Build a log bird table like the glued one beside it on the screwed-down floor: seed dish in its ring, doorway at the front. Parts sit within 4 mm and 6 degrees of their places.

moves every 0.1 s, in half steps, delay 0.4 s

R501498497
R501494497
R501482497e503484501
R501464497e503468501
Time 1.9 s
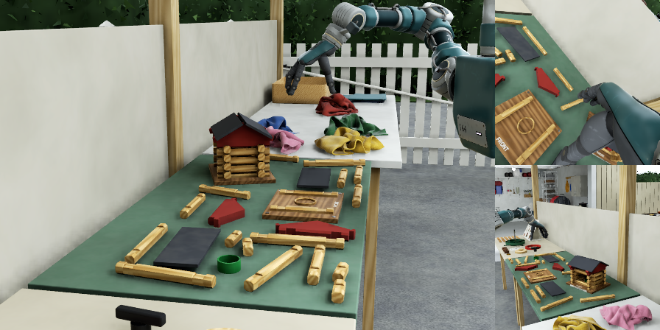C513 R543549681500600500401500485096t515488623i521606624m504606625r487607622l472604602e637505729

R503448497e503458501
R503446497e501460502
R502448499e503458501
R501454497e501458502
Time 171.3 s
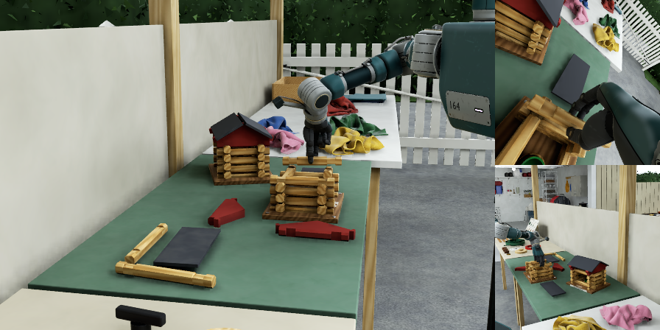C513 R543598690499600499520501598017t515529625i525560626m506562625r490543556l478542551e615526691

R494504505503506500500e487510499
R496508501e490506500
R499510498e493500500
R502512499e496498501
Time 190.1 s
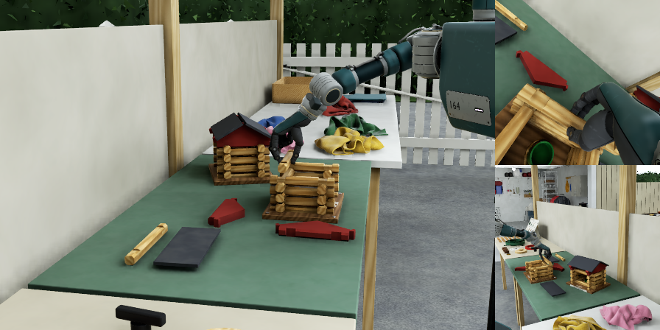C513 R524596671500600500402500519017t515530624i523561625m506562625r490542556l478542551e624520690

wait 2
R500500497
R501504494503502500500
R499508491506504501500
R499510491506506501500
R500510493
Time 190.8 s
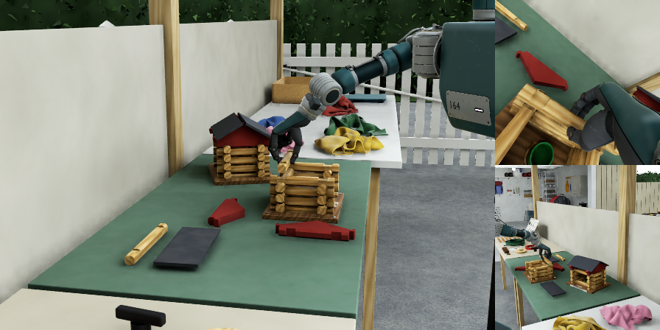C513 R524596671500600500402500519017t515530624i523561625m506562625r490542556l478542551e624520690

R502510496
R502512499
R502512499
R500512497
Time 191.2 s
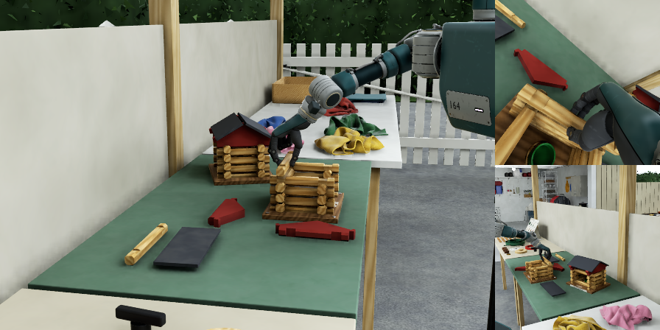C513 R523598670500600503402499522017t515530624i523561625m506562625r490542556l478542551e623522690

R500510497
R500510497
R500506497
hold
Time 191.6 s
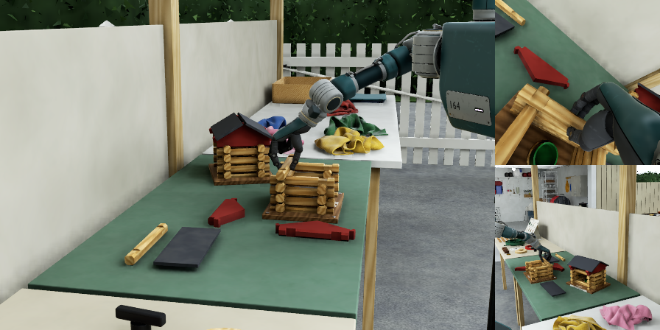C513 R524600670499600503402499522017t515530624i523561625m506562625r490542556l478542551e622523691

hold
Rt502510497i500495498m500496498
R502502499t500501500i500500501m500499500
Rt500499500i500501500m500501500
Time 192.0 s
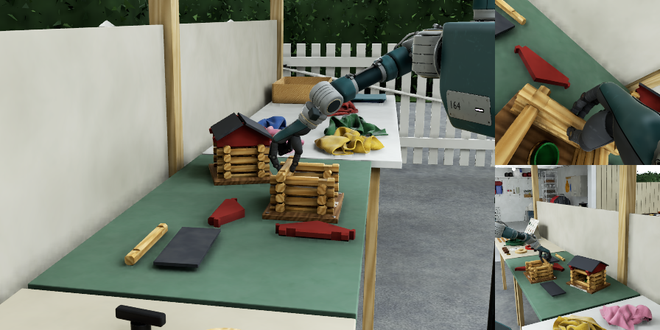C513 R523601670499600503402498522018t515529624i524562626m506562625r490542556l478542551e621523691

Rt500499500i499501500m500502500
Rt500498500i500502500m500502500
R500498497t500498500i500503500m500503500
Rt500494500i500508500m500507500r500499502l501498502
R500496497t500495500r500498506l500499502
R500486497t500497500l500498506e503506498
R500472497m500502500l500500504e509498499
